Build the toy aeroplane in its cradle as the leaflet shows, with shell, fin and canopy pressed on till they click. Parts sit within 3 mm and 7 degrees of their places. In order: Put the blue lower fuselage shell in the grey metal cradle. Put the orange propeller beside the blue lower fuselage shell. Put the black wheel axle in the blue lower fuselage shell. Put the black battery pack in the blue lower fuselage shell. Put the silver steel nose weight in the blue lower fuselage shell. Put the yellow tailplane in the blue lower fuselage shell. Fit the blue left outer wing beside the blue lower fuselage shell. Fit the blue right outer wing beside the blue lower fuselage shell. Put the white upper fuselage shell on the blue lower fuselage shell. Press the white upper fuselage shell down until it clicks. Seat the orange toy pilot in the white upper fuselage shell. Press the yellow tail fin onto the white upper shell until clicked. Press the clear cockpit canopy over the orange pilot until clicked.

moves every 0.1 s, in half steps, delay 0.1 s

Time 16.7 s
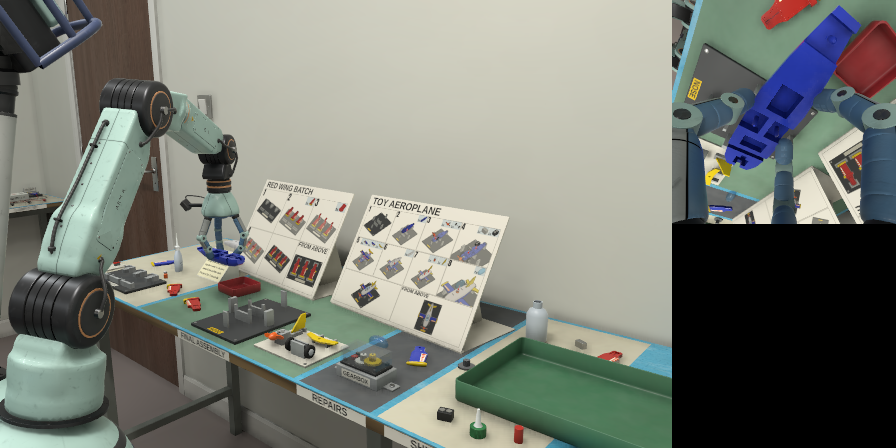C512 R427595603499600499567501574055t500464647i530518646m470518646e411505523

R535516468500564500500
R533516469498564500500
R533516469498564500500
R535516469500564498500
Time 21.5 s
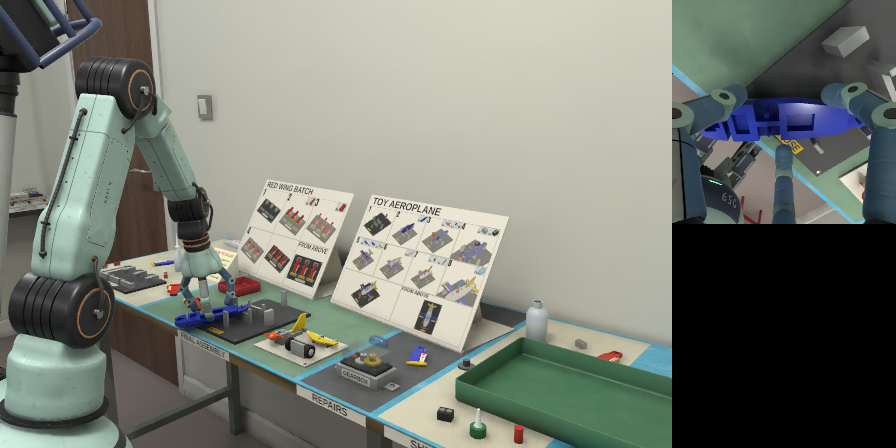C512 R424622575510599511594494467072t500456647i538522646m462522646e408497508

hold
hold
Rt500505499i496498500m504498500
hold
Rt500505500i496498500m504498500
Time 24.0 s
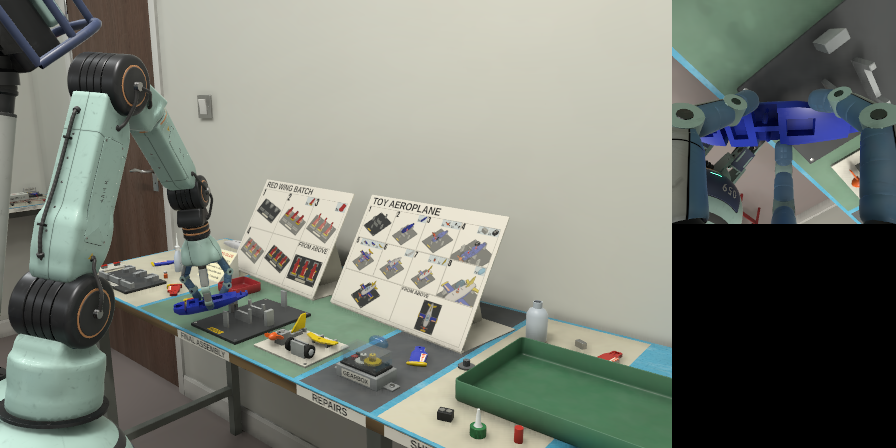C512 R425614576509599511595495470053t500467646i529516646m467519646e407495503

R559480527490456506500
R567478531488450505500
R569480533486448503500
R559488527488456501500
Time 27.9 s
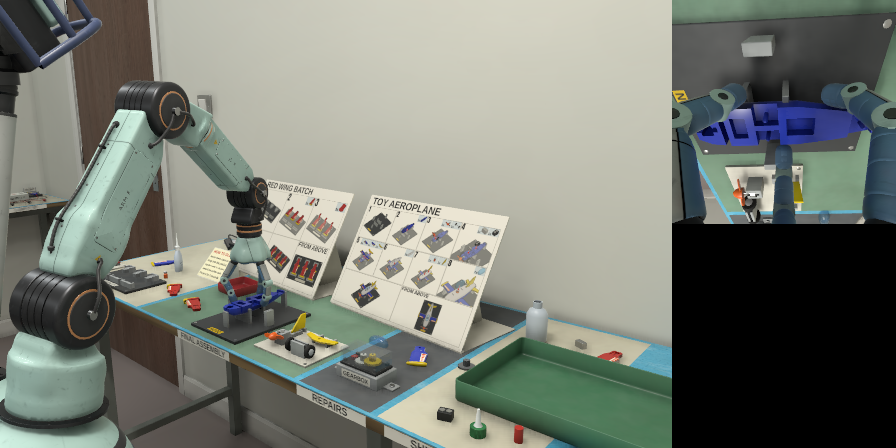C512 R447619586500600499596501526072t500456646i538522646m461522647e418506521

R509460472500488500500t500512500i490494500m510494500
R518472447500476500500t500512500i490494500m511494500
R529484423500462500500t500502499i496498499m504498499
R536496407500452500500t500505499i492496498m508496498
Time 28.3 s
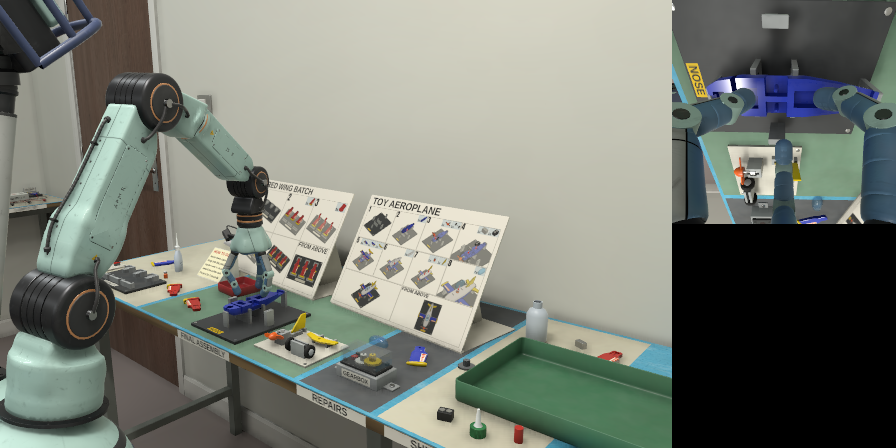C512 R449611581500600499594500535054t500466646i530517646m469518647e417502514

R538500404500450500500t500501500i499499500m502499500
R538500402500450500500t500505499i495497499m505497499
R538500400500448500500t500500501i501500501m499500501
R536502405498450500500t500502500i498499500m503498500
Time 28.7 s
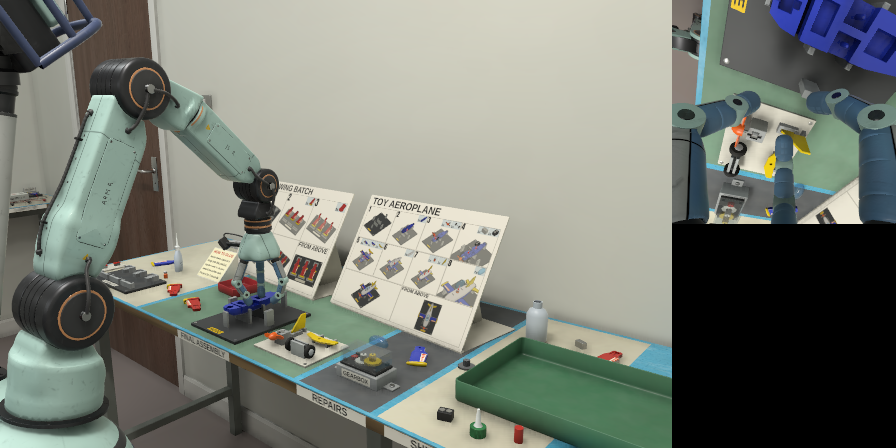C512 R457611560500600501574500567045t500469646i526515646m474515646e415497503

R532510417498458498500t500498501i502501501m499501501
R525520437498470498500t500500501m499501501
R513528467498484500500
R505532488
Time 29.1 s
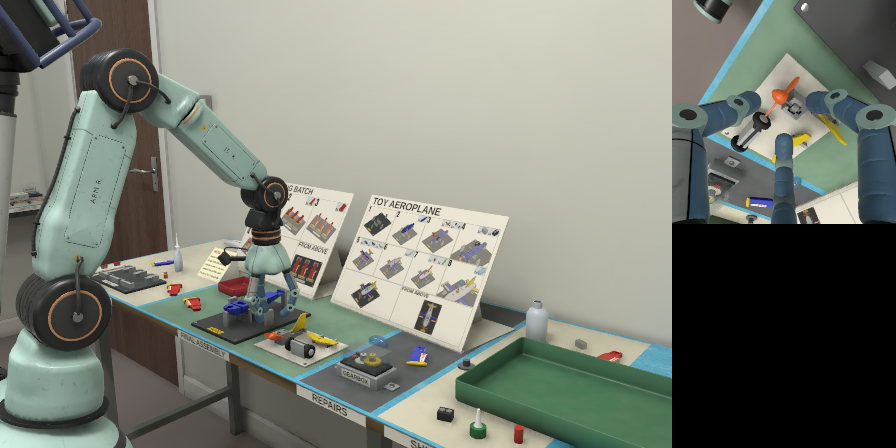C512 R464613542500600501551499586045t500469647i526515646m475515647e413495497

R502522498m499500500
hold
hold
R500500500
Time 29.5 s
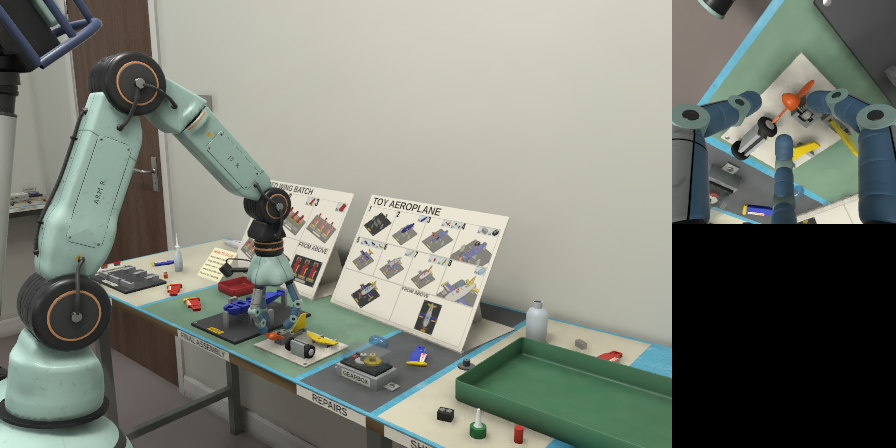C512 R465617540500600500548500587046t500469647i527515646m473515647e415496499

R500502500
R500512500500498500500
R500524500500496498500
R500526500
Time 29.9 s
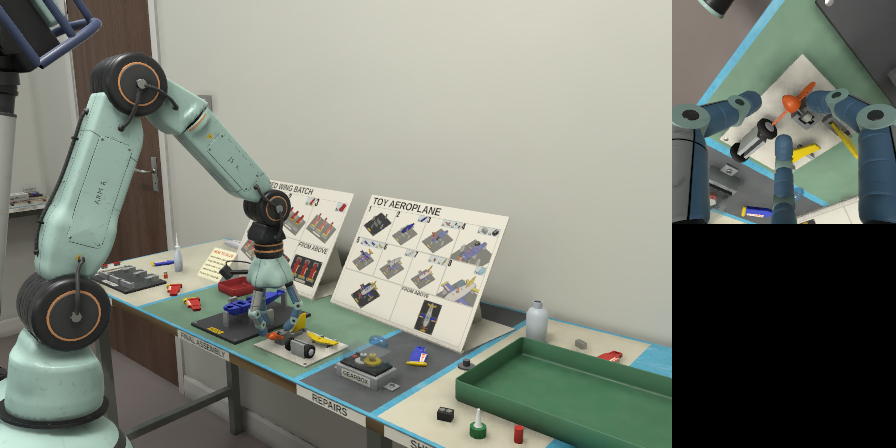C512 R465619540500600500548500588046t500469647i527515646m473515647e416496499

R500522500
R500520500
R500518502500502500500t500505499i496498500m505497499
R500510502500508500500
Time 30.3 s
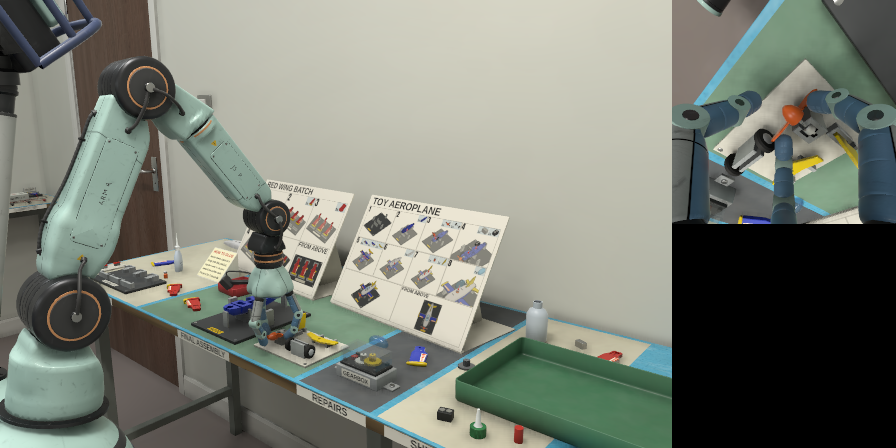C512 R465624540500600500547500588045t500470647i527515646m473515647e419497501

R498504502500516500500t500504500i496498500m504498500
R498500502500522500500t500502499i498499499m503499499
R498500504500526500500t500504499i495497498m505497498
R498500504500522500500t500500501i499499500m500500501
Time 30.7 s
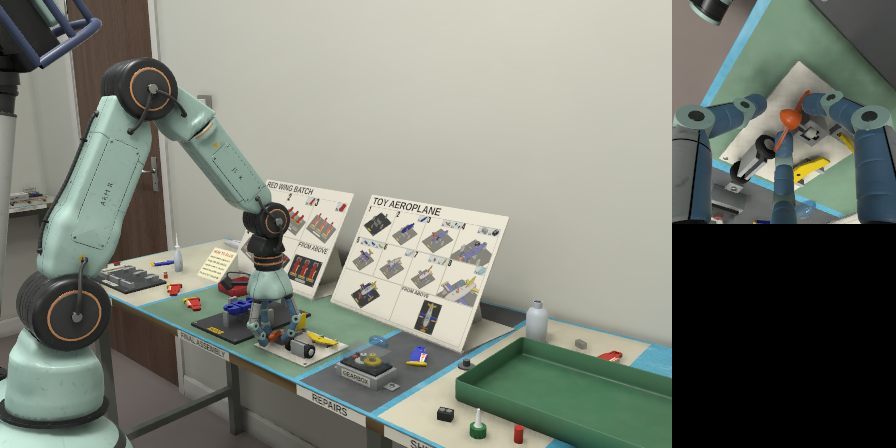C512 R464625541500600500558500581035t500475646i522513646m478513646e419498502

R498500502500516500500t500499501i500500501m499501501
hold
hold
hold
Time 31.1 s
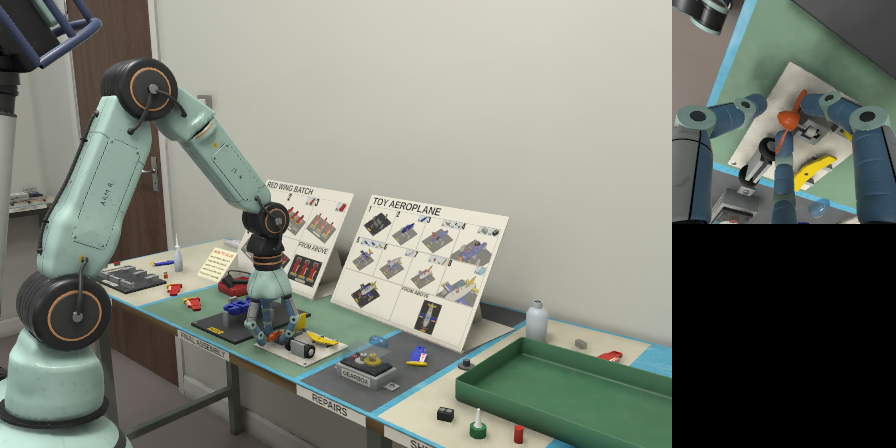C512 R464625541500600500566500575035t500475647i522513646m478513647e419498502

Rt500506500i496498500m504497500
R500500500500502500500
Rt500506500i496498500m504497500
Rt500506500i496498500m505497500
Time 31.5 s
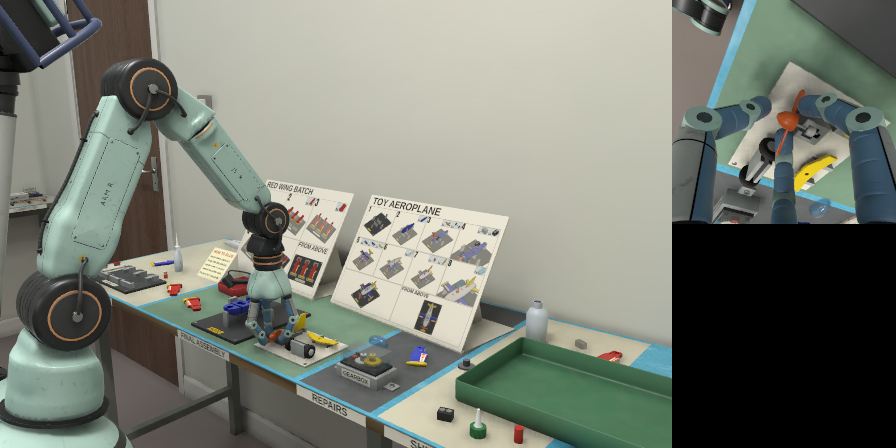C512 R464625541500600500567500575027t500480647i519511646m481511647e419498502

Rt500505500i496498500
Rt500506500i501500500m505497500
Rt500506500i501500500m500500499
Rt500502499i498499499m502499499
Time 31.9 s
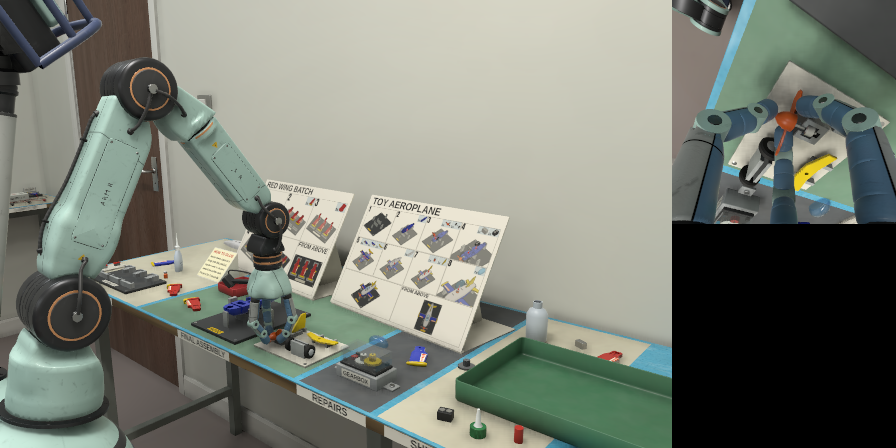C512 R464625541500600500567500575020t500486647i519510647m484509647e419498502

Rt500503498i493496497m506497497
Ri492496497m507496497
R500496500m506497498
R500488500i494497498
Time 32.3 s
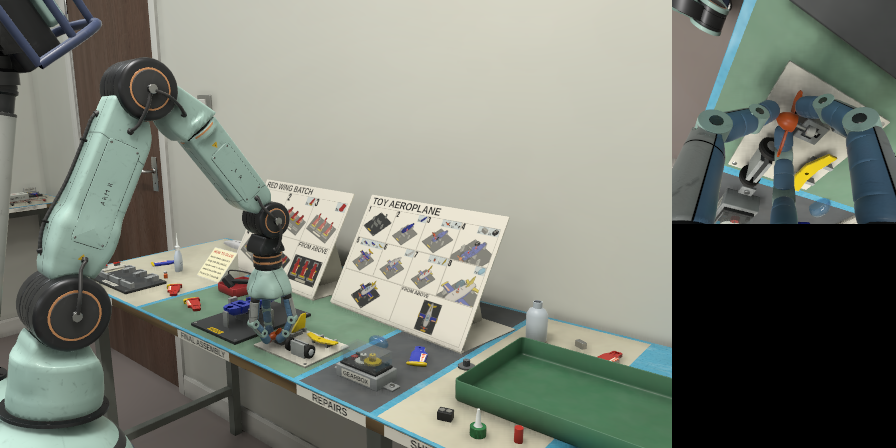C512 R464624541500600500567500575017t500487647i517510646m485508647e419498502

R500480500
R500474500t500503498i497499499m506497497
R500472500
R500474500m505496497
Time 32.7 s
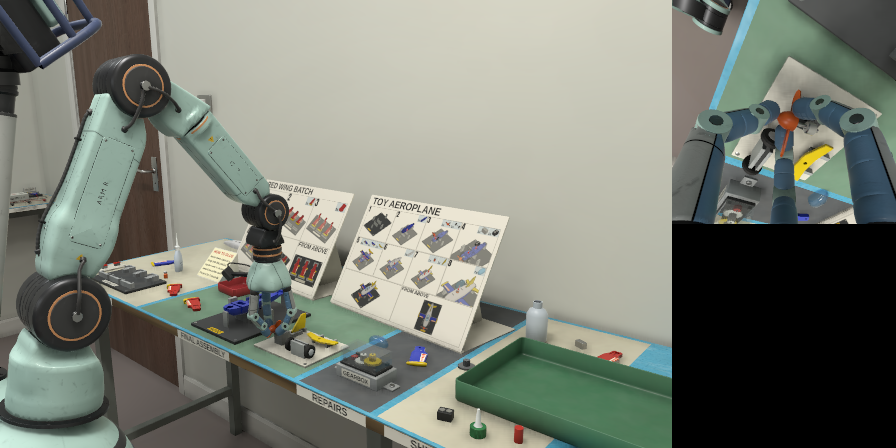C512 R464620541500600500567500575015t500487646i515508646m486509647e417497500

R500482500
Rt500503499
Ri496499499
R500500500
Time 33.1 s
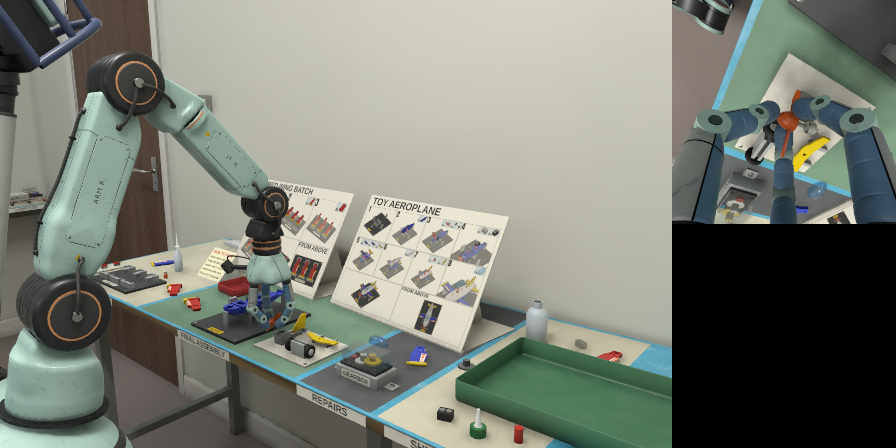C512 R464617541500600500567500575015t500487646i515508646m486508646e415496499

hold
R500488500
R500470500
R485460511502500500500
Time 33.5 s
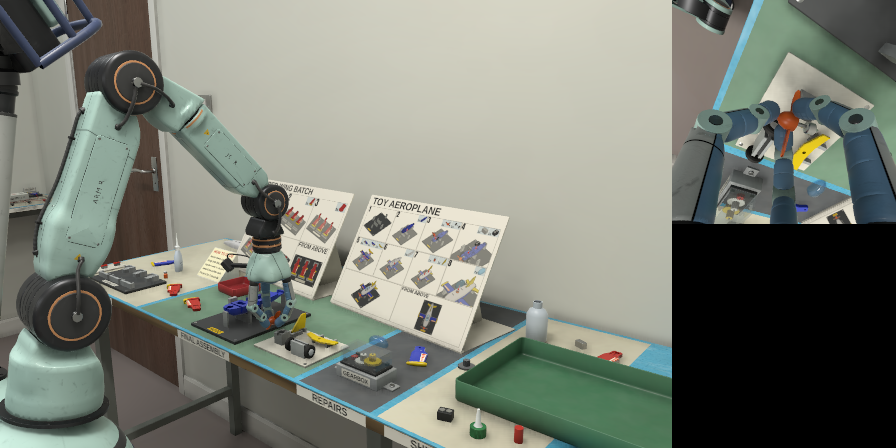C512 R464615541500600500567500575015t500487646i515509646m486508646e415495498

R459462532502502498500
R436474549502502498500
R423488559504504498500
R417498564506504496500
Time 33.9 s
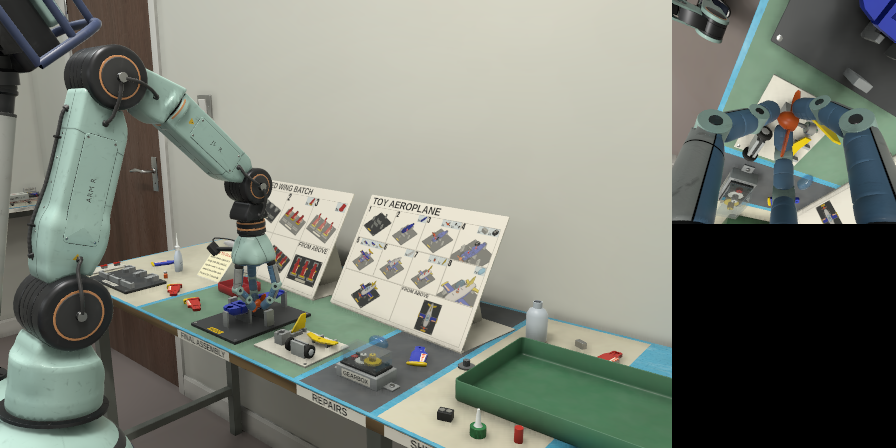C512 R454608549502600501567498574015t500487646i515509646m486508646e409493494

R413502566506504496500
R421508559506504498500
R432520553504504498500
R452530536504502500500
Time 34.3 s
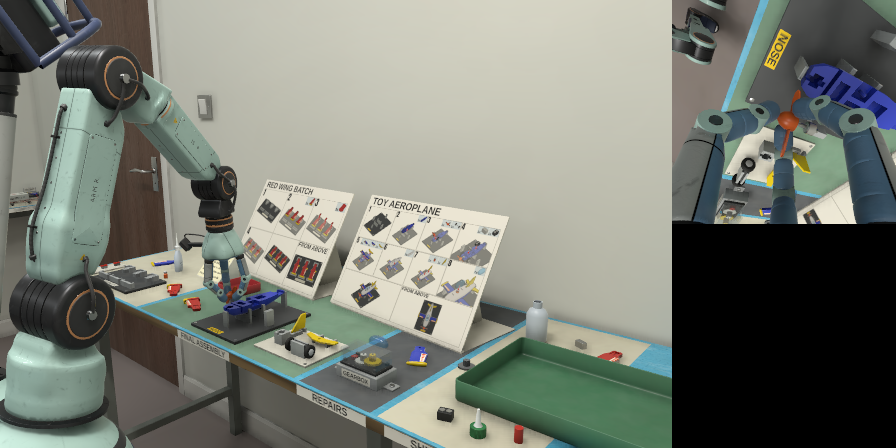C512 R436609562506600505570493571015t500487646i515509646m486508646e407493495

R479536517
R496530504
R500514500
hold
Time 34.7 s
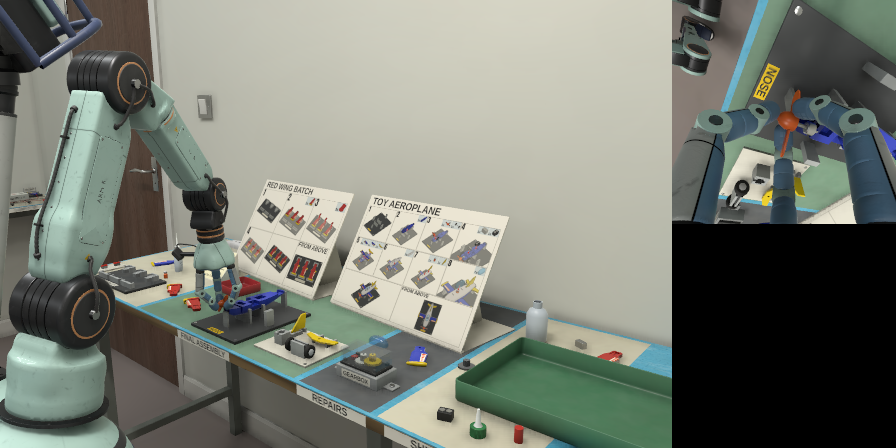C512 R432615566505600506570492571015t500487646i515509646m486508646e408494500

hold
hold
R500502498500498500500
R498504498500496500500
R498504498
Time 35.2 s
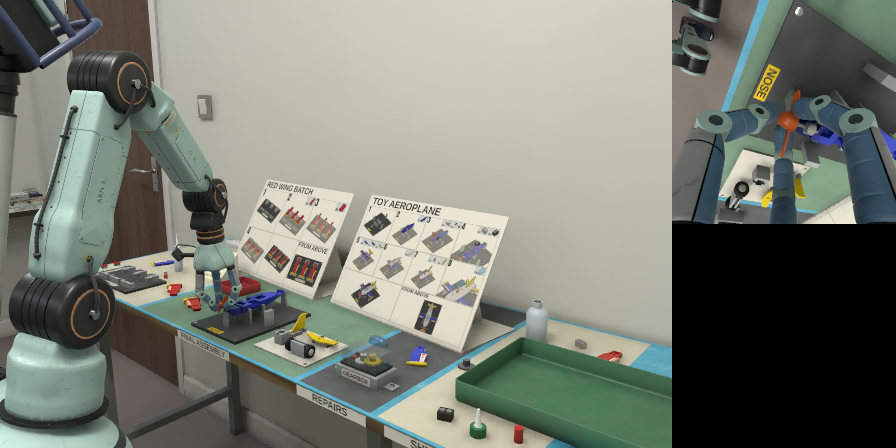C512 R432616566505600506570492571015t500487646i515509646m486508646e408494500

R500504500t500504498m505495497
hold
R502502502
Rm506498498
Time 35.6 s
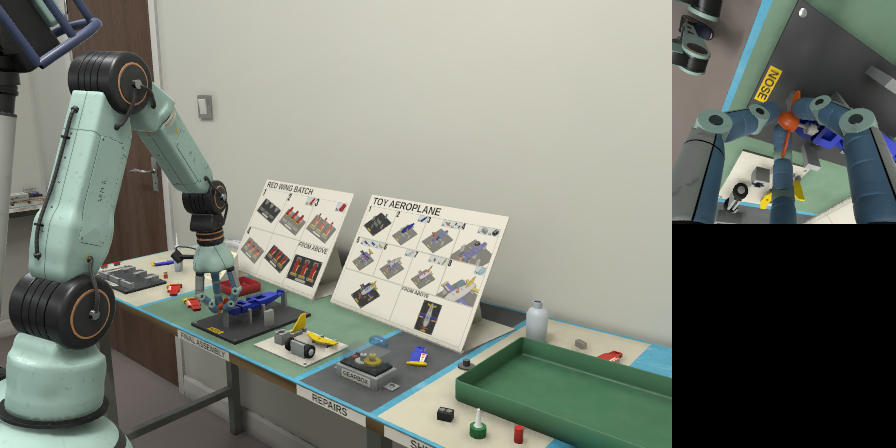C512 R432616566505600506569492572015t500488646i515509646m485506646e408495501

hold
hold
Rt500501499i498499499m503499499
Rt500499500i499500500m500499500
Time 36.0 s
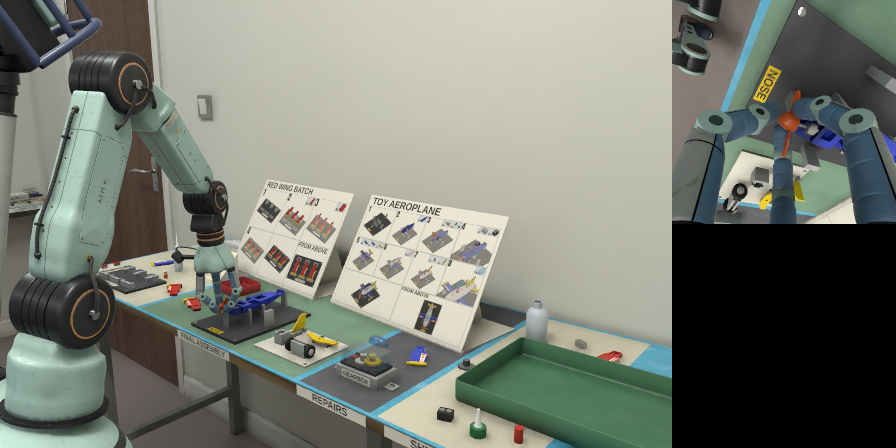C512 R432617566505600506569492572015t500488646i515509646m486507646e408495501

Rt500498500i502501500m498501500
Rt500496500i504502500m496502500
Rt500488501i510506500m491506500
Rt500478501i517510500m484511500
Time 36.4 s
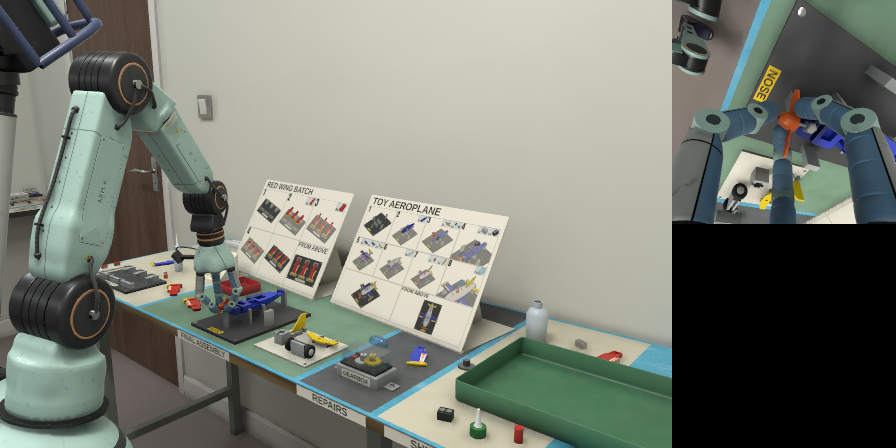C512 R432617566505600506569492572021t500484646i518510646m483508647e408495501

Ri513507500m487509500
hold
Rt500496500
Rm499501500
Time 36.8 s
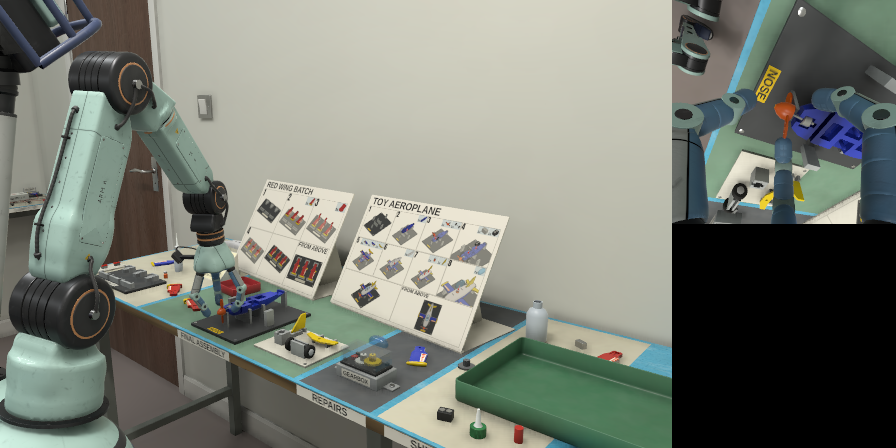C512 R432617566505600506569492572055t500464647i531518646m469517647e408495501

hold
hold
R500478500
R504458496t500494500i505503500m495503500
R519450481t500484500i514508500m486509500
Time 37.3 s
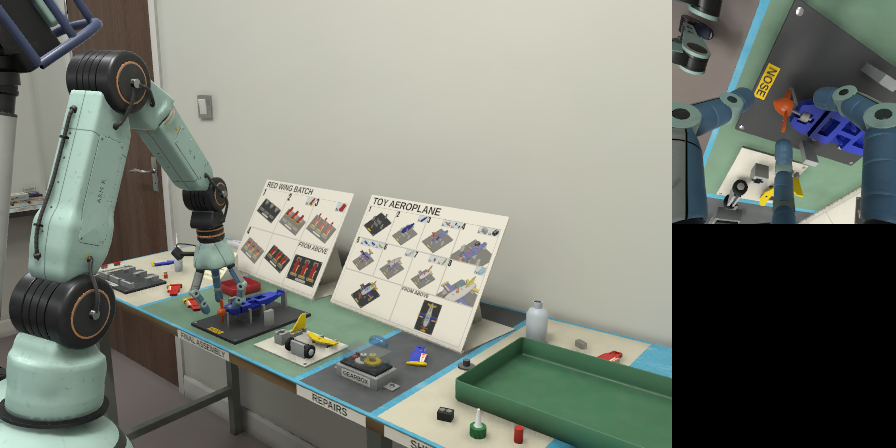C512 R432613566505600506569492572058t500463647i532518646m468518647e408494500

R540454462498498500500
R562470445496498502500
R575490433
R581500429496500502500
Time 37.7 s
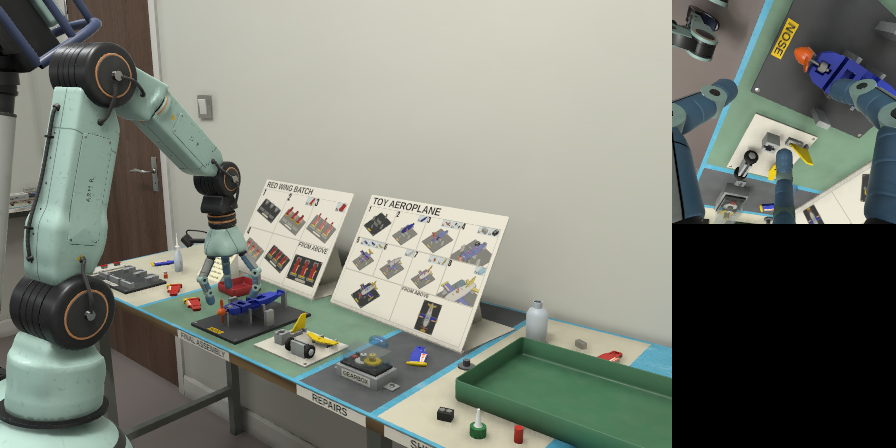C512 R442606557504600505568493573088t500448647i545526647m455526647e405492492

R581500425494498502500m499500500
R583500426494498502500
R581500427496500502500
R581504427494500502500
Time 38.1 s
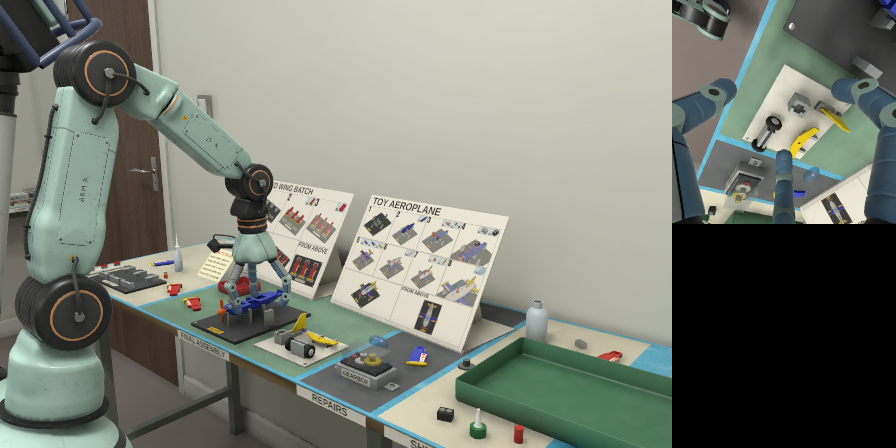C512 R460605541502600503567497574089t500447647i546526646m455526647e406492491

R577512431494498502500
R560532449
R540552464496500500500
R519552483
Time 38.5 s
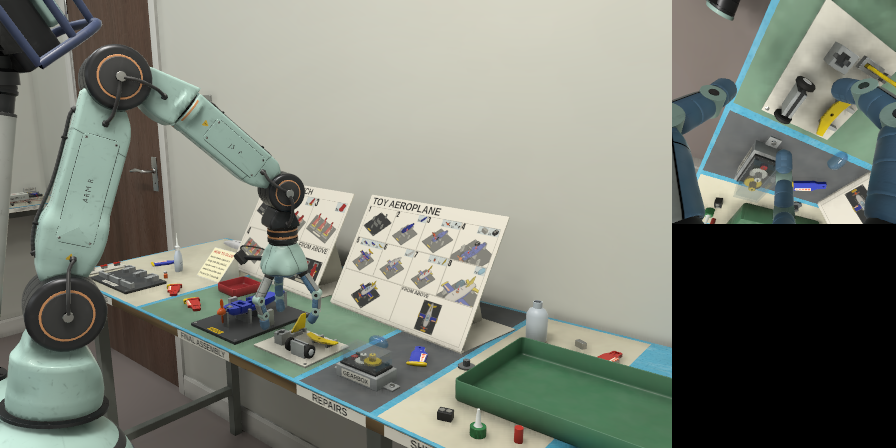C512 R475612527499600500567500574089t500447647i546526646m454526647e415495495

R506542494
R500524500
hold
R500500500
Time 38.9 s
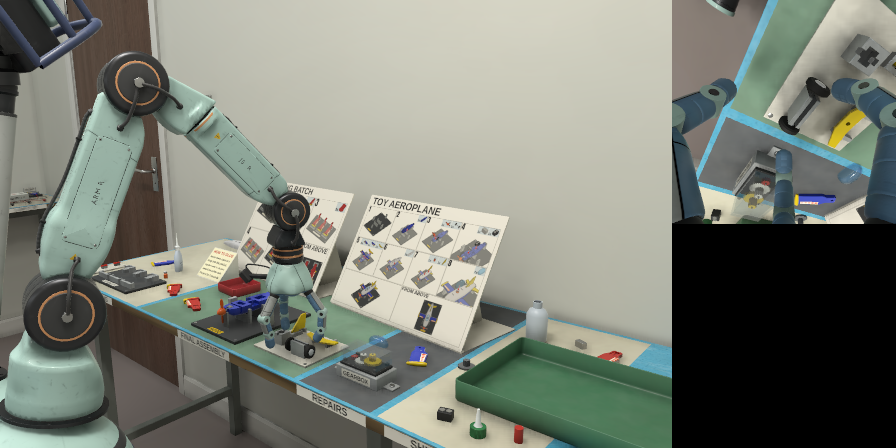C512 R476617527500600500567501574089t500447647i546526646m454526647e419496497

hold
R500502500
R500512500
R498522500
R498528500502500500500
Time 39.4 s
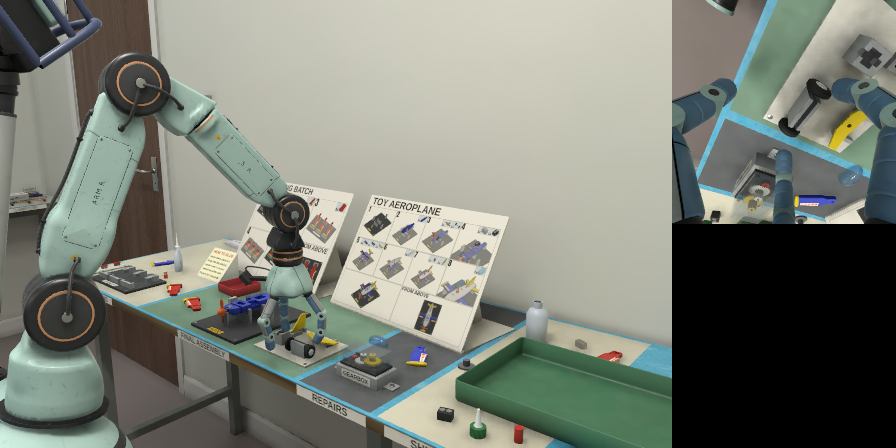C512 R476619526500600500567500574089t500447647i546526646m454526647e419496497

R500528500
R500526500
R500522500
R500512500
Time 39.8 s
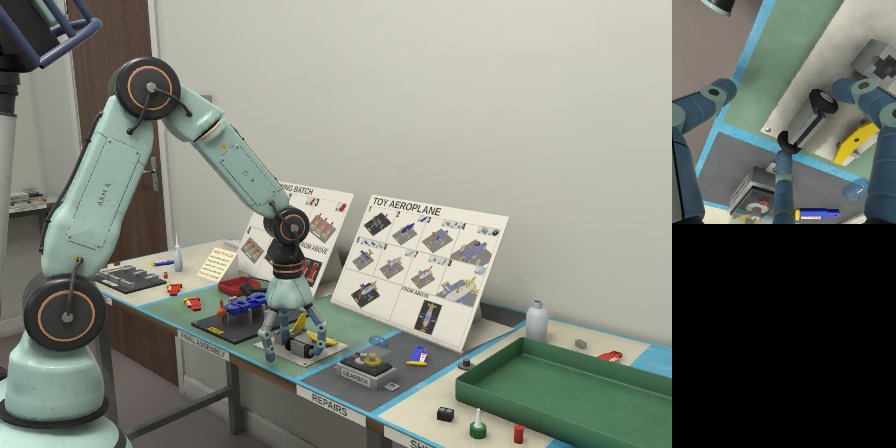C512 R476625527500600500567500574089t500447647i546526646m454526647e423498499

hold
R500500500
Rt500510500i491495500m509495500
Rt500504500i495497500m505497500
Rt500503500m503498500
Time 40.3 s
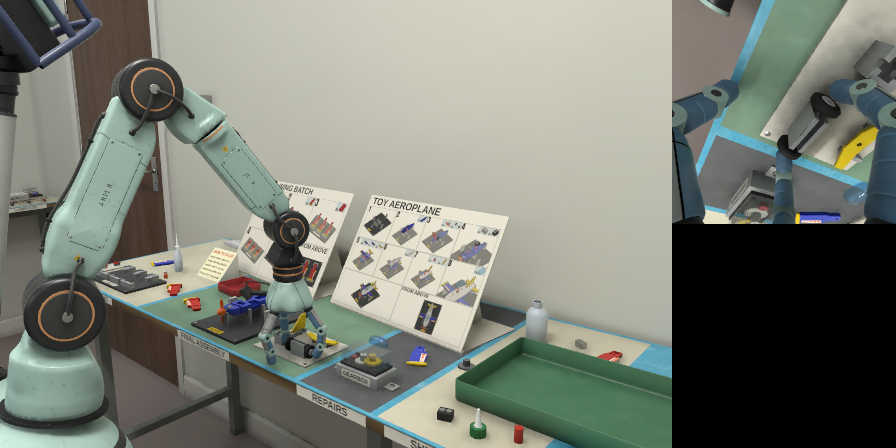C512 R476626527500600500567500574078t500453647i541523647m459523647e423499499

Rt500501500m501500500
Rt500505499i495497499m505497499
Rt500505500i496498500m504498500
Rt500502500
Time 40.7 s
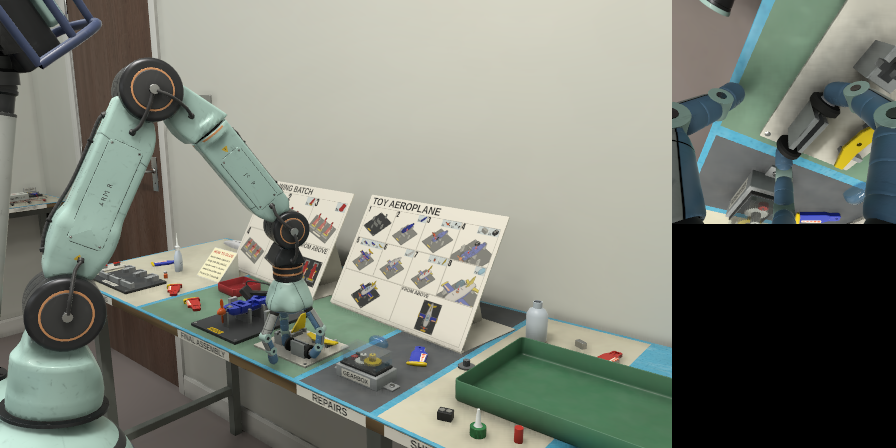C512 R476626527500600500567500574074t500456646i540522646m461522646e423499499

Rt500503499i493496499m507496499
Rt500504499i491495499m509495499
Rt500506499i489494498m511494498
R500496500
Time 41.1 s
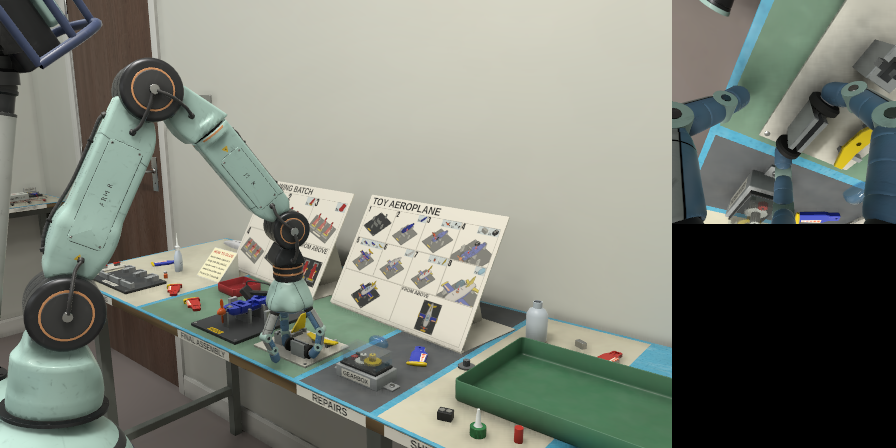C512 R476626527500600501567500574069t500460646i539521646m461521647e424499499

R500486500t500497501i498501500m502501500
R500478500t500495501i497502500m502502500
R500474500i497503500m503503500
R498474498i496501500
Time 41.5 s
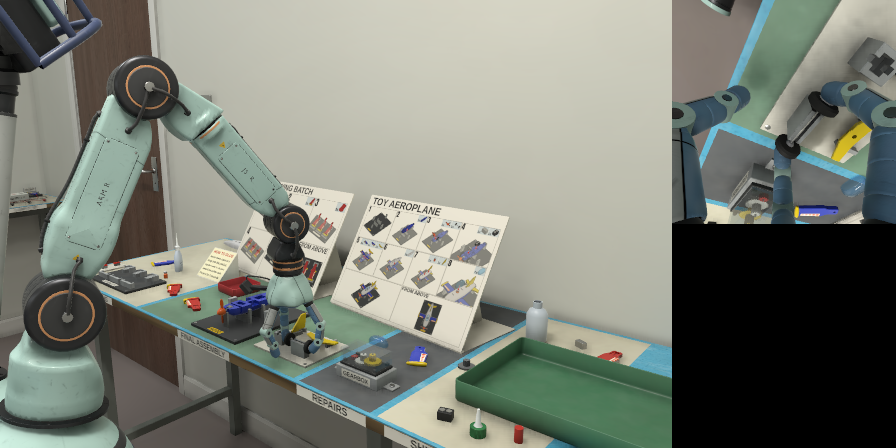C512 R476623527500600501567500574071t500459646i539521647m461521647e422498498

R500474500i496501500m505501500
R500482500i495500500
R500492500
Ri494499500m506499499
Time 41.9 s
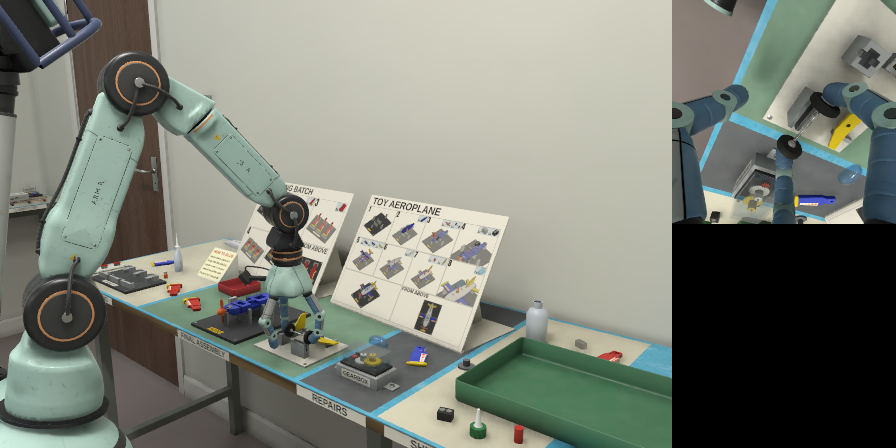C512 R476618526500600501567500574073t500458646i539523647m461523647e419496497

hold
Ri493499499m507498499
R494496508i493498499
R483488519i492498499m507498499
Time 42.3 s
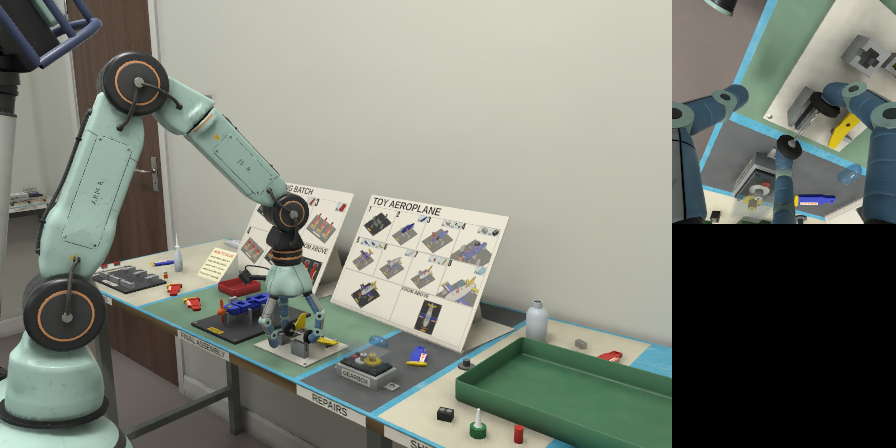C512 R475618527500600500567500574072t500458646i539522647m461522647e418496497

R466486535
R452488552i492498499m508498499
R439488565
R431488573500502500500i491498499m509498499
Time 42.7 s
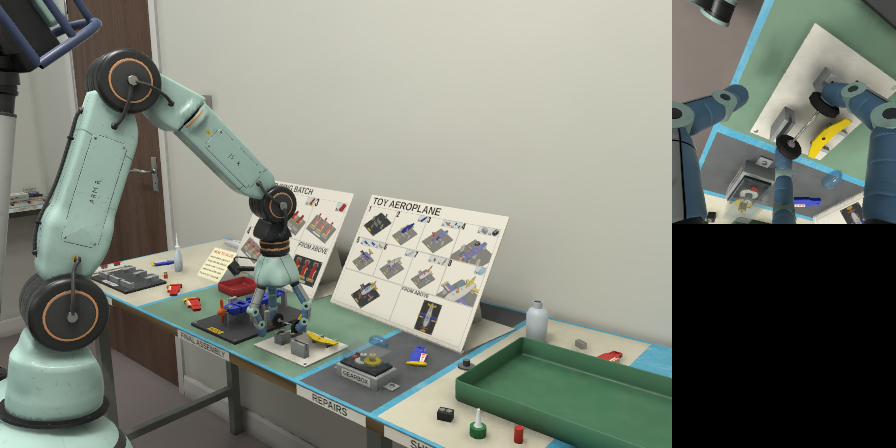C512 R467615536500600500567500574072t500458646i539522647m461522647e415495496

R427490577
R427490579i490497498
R429488579m510497499
R426488581
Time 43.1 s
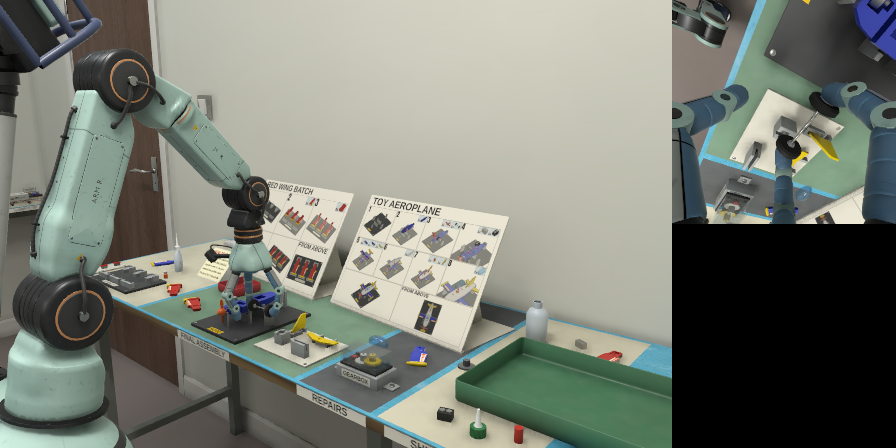C512 R452613552501600499568500574071t500458646i538521647m461522647e411494498

R429492575
R437500567i490498498m511498498
R454512550i489498498
R475526527
